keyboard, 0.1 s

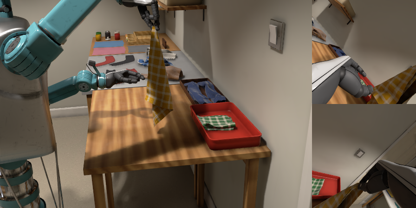R -10 194 1211, 33 93 -16, 82 -37 -44, 0, tips 15 41 125, 16 53 126, 6 45 63. L -85 413 1319, 81 4 -58, -58 0 -81, 18, tips 15 -24 124, 15 -70 125, 7 -44 74. Base. Camera 603, -1 37 93, 100 3 0

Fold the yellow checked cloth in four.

R> a2 s1 e3 L> a1 f1 s2 q1
